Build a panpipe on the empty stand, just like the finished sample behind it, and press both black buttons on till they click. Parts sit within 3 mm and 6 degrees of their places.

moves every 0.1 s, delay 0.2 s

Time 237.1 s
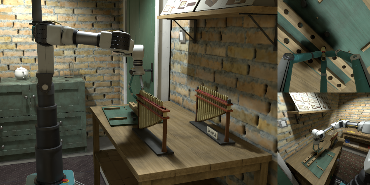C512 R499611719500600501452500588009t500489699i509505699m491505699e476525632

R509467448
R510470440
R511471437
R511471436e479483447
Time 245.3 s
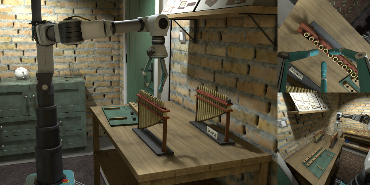C512 R522575586500600500450500586031t500478699i519511700m481511700e432512564

R476506570500497500500
R477505571501497500500
R476505570501497500500e515495512
R477505571501497500500
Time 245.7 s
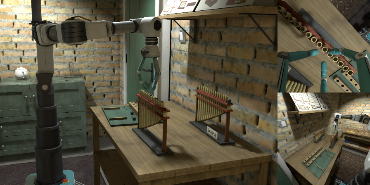C512 R515576609500600500447500585031t500478699i519511700m481511700e434512565

R477506570501497500500
R477508570500497500500
R477512568500497501500
R479521564500497500500
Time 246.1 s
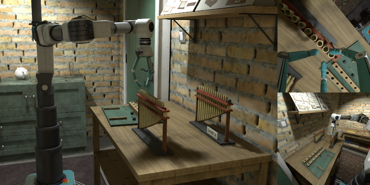C512 R507578634501600500444500583031t500478699i519511700m481511700e440511570

R480531559501497500500
R482542552501497500500e522510523
R484548546e520512522
R486555540501498500500e518516521
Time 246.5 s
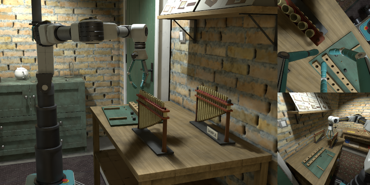C512 R501585655501600500441501581032t500478699i519511700m481511700e449512578

R487560536e516521520
R488564533e516524522
R489565531500498500500
R489561529
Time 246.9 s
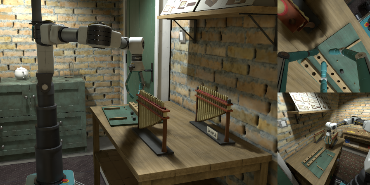C512 R497603668500600500439500579032t500478699i519511700m481511700e456517586

R490555526
R492543521501499499500
R494531515
R496518509
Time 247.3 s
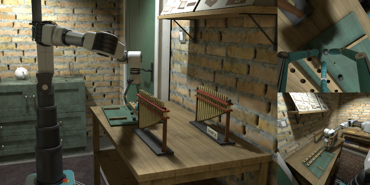C512 R494622677499600499438500578032t500478699i519511700m481511700e462526595

hold
hold
hold
hold
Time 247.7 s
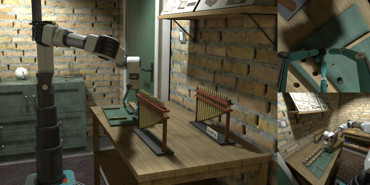C512 R494628680500600500438500578032t500478699i519511700m481511700e463530598

hold
hold
hold
R500500500
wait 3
R499508501
R500515501
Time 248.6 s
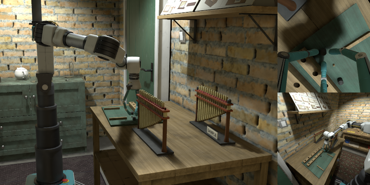C512 R494628680500600500438500578032t500478699i519511700m481511700e463530598

R500520501
R500519501
R499514500
hold
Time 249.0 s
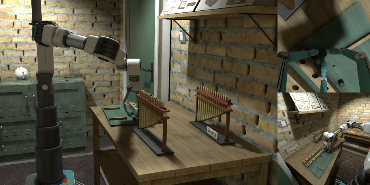C512 R494632680500600500438500578032t500478699i519511700m481511700e463532598

hold
R498501501t500502500i497498500m503499500
Rt500504500i495497500m504497500
Rm504497500
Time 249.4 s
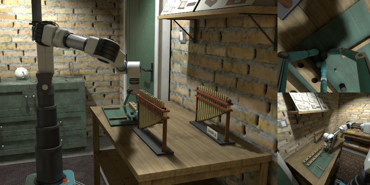C512 R494635680500600500438500578032t500478699i519511700m481511700e463533599

Rt500504500i495497500m504497500
Rt500504500i495497500m505498500
Rt500504500i495497500m505498500
Rt500499501i499499500m505498500
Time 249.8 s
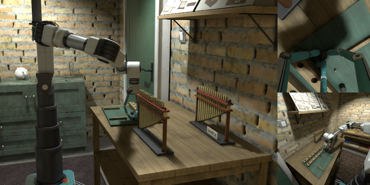C512 R494635680500600500438500578021t500483699i514508700m485508700e463533599

Rt500503499i494497498m505497498
Rt500508497i489494495m509494496
Rt500512495i484492493m513492494
Rt500511496
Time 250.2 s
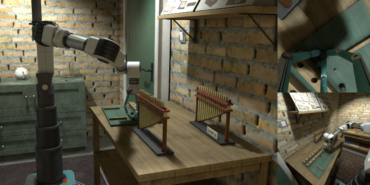C512 R494635680500600500438500578017t500484700i512507700m488507700e463533599

Rt500510497i487491494
Rt500509497m514492494
hold
hold
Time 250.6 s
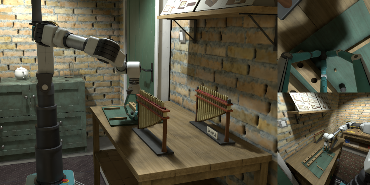C512 R494635680500600500438500578014t500486698i510507699m488507700e463533599

R500491500
R500481498500499500500e499486494
R501466493500496500500e496479487
R502456486500494500500e493472481
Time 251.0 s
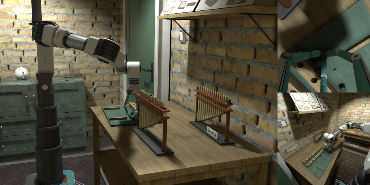C512 R494635680500600500438500578014t500485699i510506699m489506699e463533599

R503446480499492500500
R504438477499490500500
R504433475499489500500
R505432474500488500500
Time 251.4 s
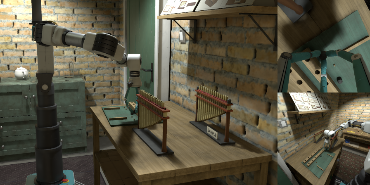C512 R495622676501600500434500575014t500485699i510506699m489506699e461526594

R505432473500488501500t500510497i488491495m512492495
R505434473500488501500e483472478
R505443470499487501500e481475479
R506454466499485500500
